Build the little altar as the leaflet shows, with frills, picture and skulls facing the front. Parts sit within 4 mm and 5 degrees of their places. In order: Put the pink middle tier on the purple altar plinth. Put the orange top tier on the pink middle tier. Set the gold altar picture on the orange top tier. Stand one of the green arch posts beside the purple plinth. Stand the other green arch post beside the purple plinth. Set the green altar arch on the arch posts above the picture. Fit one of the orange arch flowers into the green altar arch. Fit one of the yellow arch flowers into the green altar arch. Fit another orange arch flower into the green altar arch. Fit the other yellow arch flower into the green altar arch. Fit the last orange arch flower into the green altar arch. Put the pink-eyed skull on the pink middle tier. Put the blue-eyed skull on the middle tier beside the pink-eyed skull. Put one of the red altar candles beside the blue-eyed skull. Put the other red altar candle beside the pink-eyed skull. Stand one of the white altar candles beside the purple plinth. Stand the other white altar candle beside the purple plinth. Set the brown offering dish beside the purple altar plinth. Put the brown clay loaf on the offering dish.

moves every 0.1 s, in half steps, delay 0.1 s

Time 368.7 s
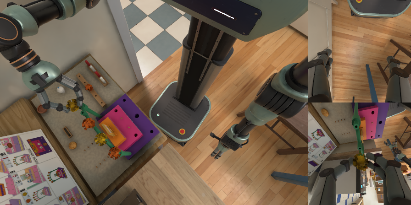C572 R430617281534583455580500560026t500479645i512523646m488522647e438597378 L579742258512599496560496580126t500575645i512426647m488426647e578608284

R508516496
hold
R500500502500500502500
R500500502
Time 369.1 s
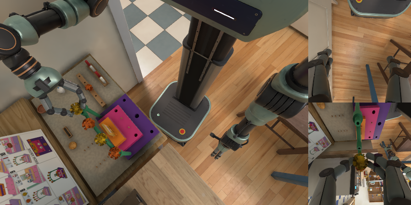C572 R431619280538583458575500567026t500479645i512523646m488522647e441600371 L579742258512599496560496580126t500575645i512426647m488426647e578608284

hold
hold
R502504498
R502510498
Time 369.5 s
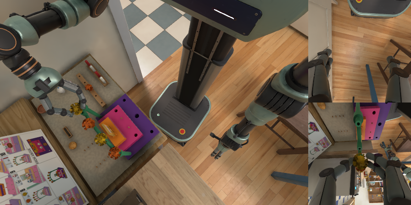C572 R431619280537583458574500567026t500479645i512523646m488522647e441600371 L579742258512599496560496580126t500575645i512426647m488426647e578608284

R504510498
R502508500
R502508502
R502508502
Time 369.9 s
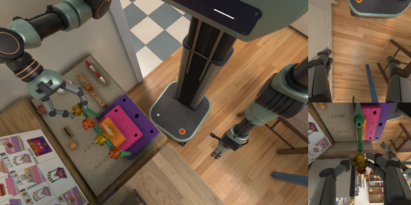C572 R431622279537583458575500567026t500479645i512523646m488522647e443601370 L579742258512599496560496580126t500575645i512426647m488426647e578608284

R502504502
hold
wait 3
R502498504
hold
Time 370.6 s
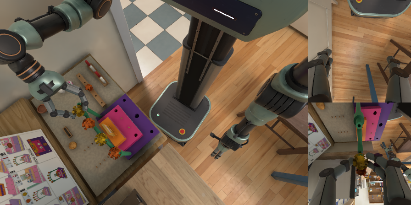C572 R431623279537583458575500567026t500479645i512523646m488522647e444601370 L579742258512599496560496580126t500575645i512426647m488426647e578608284

hold
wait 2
R502508502
R502516502
R502514502
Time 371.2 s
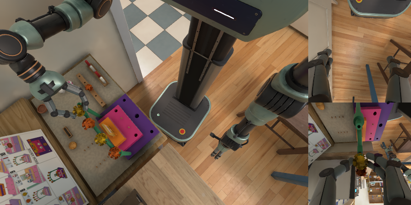C572 R431624279537583458574500567026t500479645i512523646m488522647e444601371 L579742258512599496560496580126t500575645i512426647m488426647e578608284

hold
hold
hold
Rt500504499i500497500m500495499
Rt500501500i500499500m500498500
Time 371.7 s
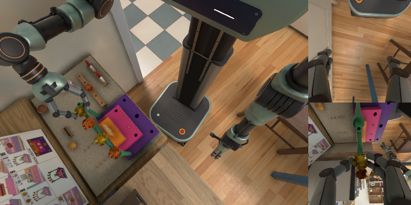C572 R431625279537583458575500567026t500479645i512523646m488522647e445602371 L579742258512599496560496580126t500575645i512426647m488426647e578608284

Rt500499500i500501500m500501500
Rt500498500i500502500m500502500
Rt500497500i500504500m500504500
Rt500496500i500505500m500505500
Rt500490500i500508500m500508500
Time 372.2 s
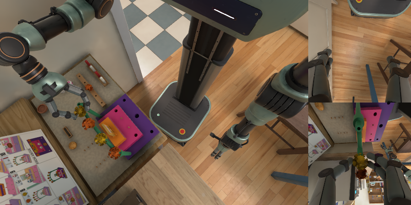C572 R431625279537583458575500567031t500477646i512525646m488524647e445602371 L579742258512599496560496580126t500575645i512426647m488426647e578608284

Ri500505500
hold
Ri500501500
R502496502i500501500
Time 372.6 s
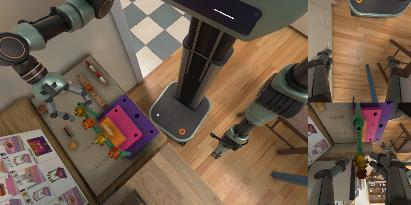C572 R431625279537583458575500567047t500467646i512531646m488532647e445602371 L579742258512599496560496580126t500575645i512426647m488426647e578608284

R500484506
R497470512500502500500
R493468522500510500500
R488476531502520500500
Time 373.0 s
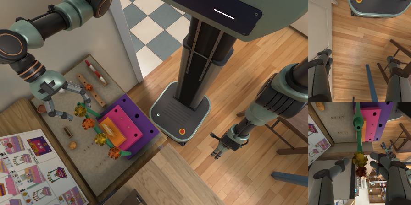C572 R431623280537583458575500566048t500467646i512532646m488532647e443600372 L579742258512599496560496580126t500575645i512426647m488426647e578608284

R484504541506536500500
R482530545508548502500
R480546547510556501500
R480548543510558501500
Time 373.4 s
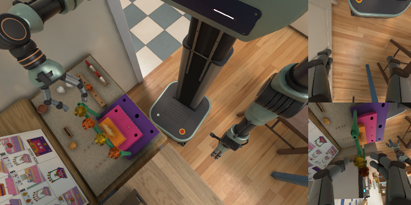C572 R427623287526585454588498547048t500467646i512532646m488532647e438593387 L579742258512599496560496580126t500575645i512426647m488426647e578608284

R480548541510558501500
R480548543510558501500
R480548541508558502500
R480546541508558502500
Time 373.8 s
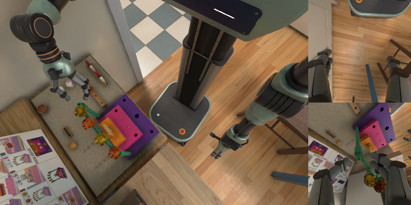C572 R422633296506588453600497508048t500467646i512532646m488532647e441588399 L579742258512599496560496580126t500575645i512426647m488426647e578608284

R480546539510558501500
R480544539510558501500
R482544535508558502500
R482542535508558500500
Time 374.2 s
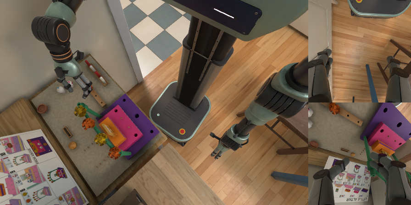C572 R418643304488591460595498467048t500467646i512532646m488532647e450590403 L579742258512599496560496580126t500575645i512426647m488426647e578608284

R484540533508558500500
R484538531508560500500
R485536527506560500500
R487534527506558498500
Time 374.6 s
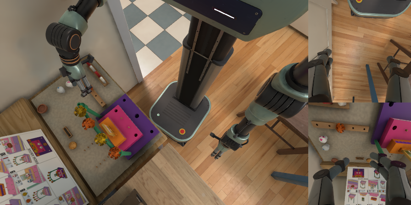C572 R414652311475593473573500432048t500467646i512532646m488532647e461595400 L579742258512599496560496580126t500575645i512426647m488426647e578608284

R487532525504558498500
R485532525504558500500
R485530523504558500500
R487530523506558500500
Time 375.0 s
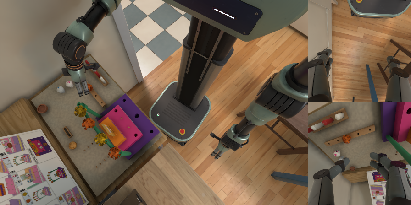C572 R411659317468594488540502408048t500467646i512532646m488532647e467600393 L579742258512599496560496580126t500575645i512426647m488426647e578608284

R489528519506558500500
R489526519508558500500
R489522515508558502500
R491522513508558502500
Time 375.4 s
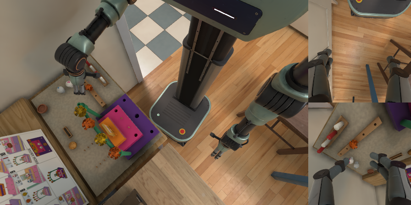C572 R408665322467594506499506400048t500467646i512532646m488532647e469603385 L579742258512599496560496580126t500575645i512426647m488426647e578608284

R493520510508556502500
R493516510510558501500
R492512508512558501500
R492512506512558503500
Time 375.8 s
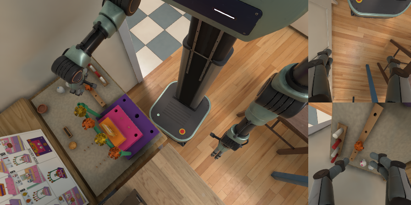C572 R406670324473593524460512409048t500467646i512532646m488532647e467606375 L579742258512599496560496580126t500575645i512426647m488426647e578608284

R494510502512556503500
R496510502512558503500
R496508502512558501500
R494508504512558501500
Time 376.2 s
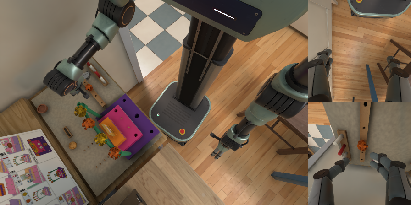C572 R405672325485590541427518434048t500467646i512532646m488532647e461607364 L579742258512599496560496580126t500575645i512426647m488426647e578608284

R492508504512556503500
R494510506514556503500
R496510506512558501500
R494510506512554501500
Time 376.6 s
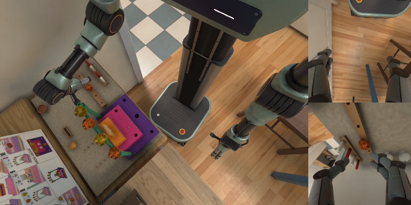C572 R404674326503585553407521471048t500467646i512532646m488532647e452605355 L579742258512599496560496580126t500575645i512426647m488426647e578608284

R494520504508542502500
R498530502506530502500
R500522502502516502500
R502508502
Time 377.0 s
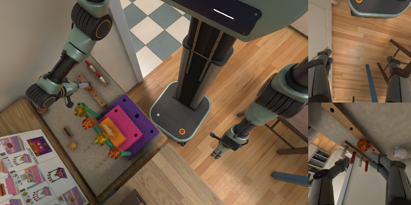C572 R404678327519581555402521502048t500467646i512532646m488532647e444602348 L579742258512599496560496580126t500575645i512426647m488426647e578608284

hold
hold
R500516502
R500534500
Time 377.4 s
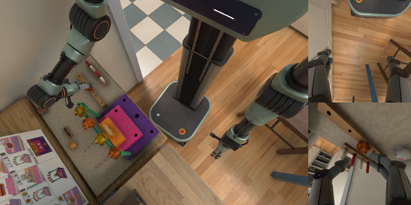C572 R404680327520581555402521505048t500467646i512532646m488532647e444602347 L579742258512599496560496580126t500575645i512426647m488426647e578608284

R500542500
R500540498
R502534500
R502524500
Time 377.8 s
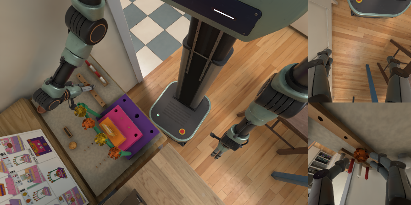C572 R404688327520581555402521505048t500467646i512532646m488532647e442600342 L579742258512599496560496580126t500575645i512426647m488426647e578608284

hold
R500502502
hold
hold
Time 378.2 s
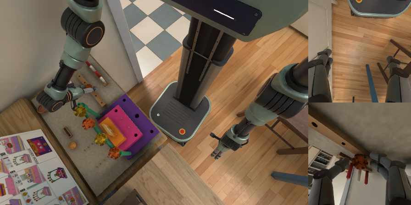C572 R404691327520581555402521505048t500467646i512532646m488532647e441599339 L579742258512599496560496580126t500575645i512426647m488426647e578608284

hold
hold
Rt500506500i500495500m500494500
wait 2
Rt500506500i500495500m500494500
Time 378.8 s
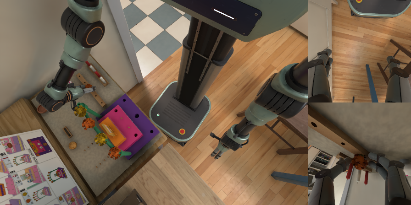C572 R404691327520581555402521505039t500471646i512528646m488528647e441599339 L579742258512599496560496580126t500575645i512426647m488426647e578608284

Rt500506500i500495500m500494500
Rt500506500m500494500
Rt500506500i500495500m500494500
Rt500501499i500495500m500499499
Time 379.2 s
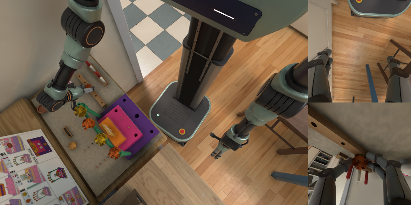C572 R404691327520581555402521505028t500477646i512523646m488522647e441599339 L579742258512599496560496580126t500575645i512426647m488426647e578608284

Rm500499499
Rt500504499i500499500m500496499
Rt500508498i500497499m500494499
Rt500507499i500498499
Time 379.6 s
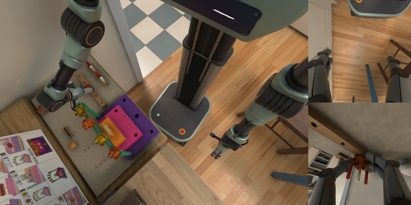C572 R403691327520581555402521505027t500478645i512521647m488522647e441599339 L579742258512599496560496580126t500575645i512426647m488426647e578608284

R502492502i500497499
R502478502
R500462498500504500500m500494498
R498448492498512502500
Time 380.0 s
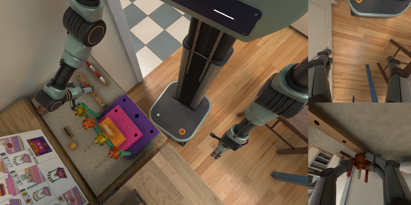C572 R404688327520581555402521505025t500479646i512521647m488522647e441599341 L579742258512599496560496580126t500575645i512426647m488426647e578608284

R491448480494526504500m500493498
R486454467492542506500t500506498i500496499
R482458457490554509500t500507498
R483458453490558509500
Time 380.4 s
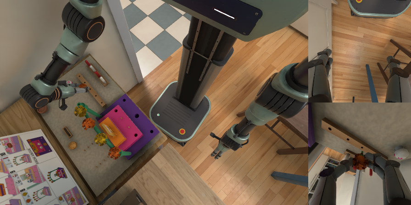C572 R401679321528584546405517525025t500479646i512521647m488522647e440599345 L579742259512599496560496580126t500575645i512426647m488426647e578608284

R488456455490556507500
R491448450490558505500m500493498
R499444452492558502500
R505440452492558500500
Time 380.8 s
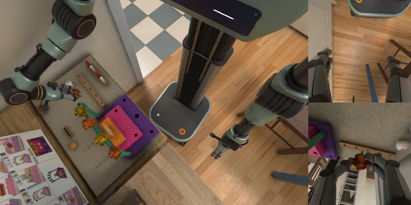C572 R399670311539588527422516560025t500479646i512521647m488522647e434597346 L579742258512599496560496580126t500575645i512426647m488426647e578608284

R511434449492558498500
R515430449494558496500
R523422449496558494500
R534416454498558492500
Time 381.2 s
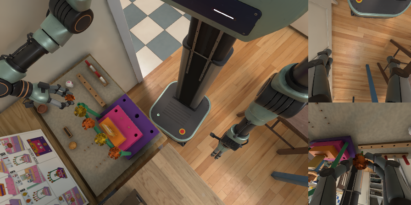C572 R401656299546589505452520586025t500479646i512521647m488522647e431596351 L579742258512599496560496580126t500575645i512426647m488426647e578608284

R546412462497552490500
R557408471499546488500
R565410479501540486500
R569412486503534484500
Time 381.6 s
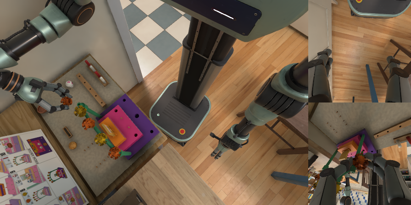C572 R410638291550586487485523596025t500479646i512521647m488522647e431596359 L579742258512599496560496580126t500575645i512426647m488426647e578608284

R564432491503526484500
R548470495503518488500
R528496497502512492500
hold
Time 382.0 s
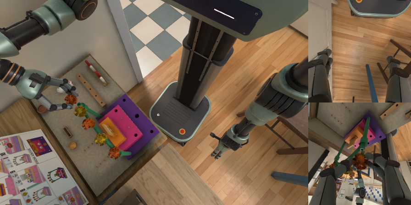C572 R422627289554582480504521598025t500479646i512521647m488522647e433596365 L579742258512599496560496580126t500575645i512426647m488426647e578608284

R504500500
hold
hold
R502504502
R502508502
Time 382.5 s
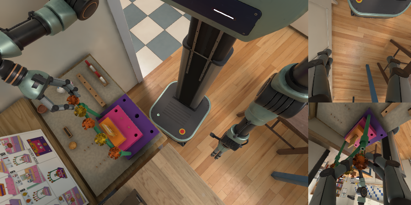C572 R423628289555581479506521598025t500479646i512521647m488522647e434597366 L579742258512599496560496580126t500575645i512426647m488426647e578608284

R502510500i500495498
R500508500
R500508500
R502506502
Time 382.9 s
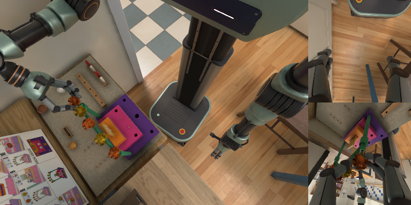C572 R423630289555581479506521598025t500479646i512520646m488522647e435597365 L579742258512599496560496580126t500575645i512426647m488426647e578608284

R502504502
hold
hold
hold
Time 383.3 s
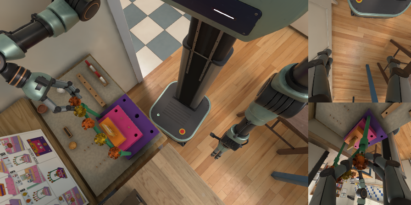C572 R422631289555581479506521598025t500479646i512520646m488522647e435598365 L579742258512599496560496580126t500575645i512426647m488426647e578608284

R502508502
R502516502
R502514502
hold
R502500502
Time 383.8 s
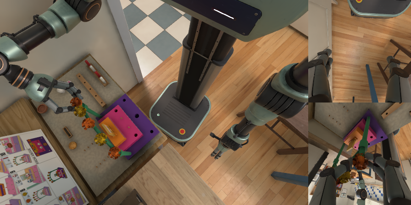C572 R423633289555581479506521598025t500479646i512520646m488522647e436598365 L579742258512599496560496580126t500575645i512426647m488426647e578608284

hold
R502498502t500505498i500497499m500495499
Rt500502500i500499500m500498500
Rt500499500i500501500m500501500
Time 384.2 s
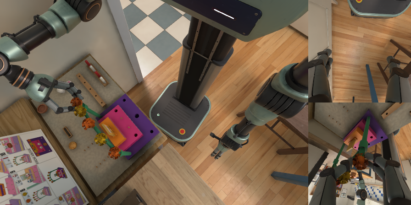C572 R423634289555581479506521598025t500479646i512520646m488522647e436598365 L579742258512599496560496580126t500575645i512426647m488426647e578608284

Rt500498500i500502500m500502500
Rt500497500i500504500m500504500
Rt500496500i500505500m500505500
Rt500490499i500510500m500509499
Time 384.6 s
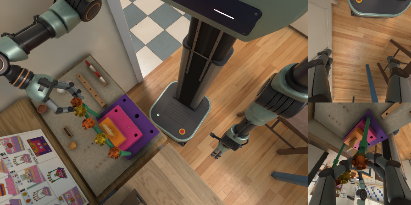C572 R423634289555581479506521598029t500477646i512523646m488524647e436598365 L579742258512599496560496580126t500575645i512426647m488426647e578608284

Ri500507500m500507499
Rm500504500
Ri500502500
R500496502t500499500
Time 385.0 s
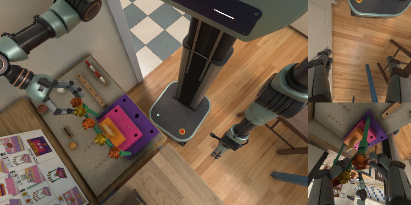C572 R423634289555581479506521598047t500467645i512531646m488532646e436598365 L579742258512599496560496580126t500575645i512426647m488426647e578608284

R498486506
R493472512
R485462523500498504500
R472462536501496510500
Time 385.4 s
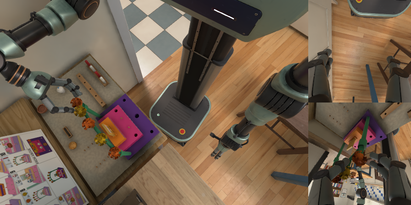C572 R421630290555581479506521598048t500467645i512531646m488532647e434597366 L579742258512599496560496580126t500575645i512426647m488426647e578608284

R455484550501490522500
R441514561502486532500
R439544561500484534500
R443562557500484534500
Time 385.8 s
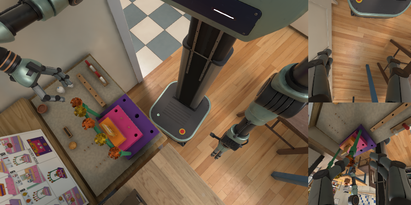C572 R411630300542589484495520598048t500467645i512532646m488532647e428591375 L579742258512599496560496580126t500575645i512426647m488426647e578608284

R447572555500486532500
R449572553502486532500
R447574553502486532500
R449572551500486532500
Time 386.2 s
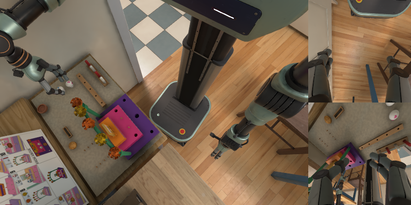C572 R399645312522597488480517597048t500467645i512532646m488532647e429588385 L579742258512599496560496580126t500575645i512426647m488426647e578608284

R447574555500486534500
R447574555500486534500
R449572555500486534500
R449572553500486534500
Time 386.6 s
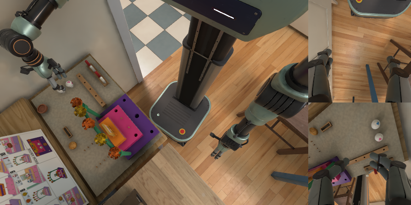C572 R388660323501599489468511594048t500467645i512532646m488532647e432587392 L579742258512599496560496580126t500575645i512426647m488426647e578608284

R449574553500486534500
R451572551500488530500
R462568538501492524500
R479554521501496514500
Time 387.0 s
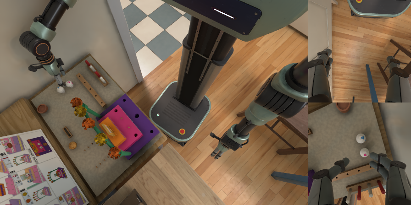C572 R377675334481598489457502590048t500467645i512532646m488532647e437589395 L579742258512599496560496580126t500575645i512426647m488426647e578608284

R492532508
hold
R502500500500500502500
hold
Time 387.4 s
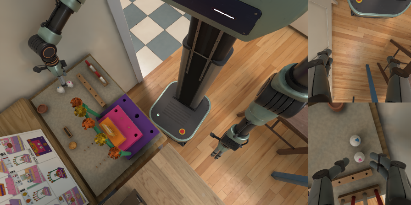C572 R374681335477597489456500590048t500467645i512532646m488532647e439591392 L579742258512599496560496580126t500575645i512426647m488426647e578608284

hold
R502514498498500500500
R504532498
R504544498
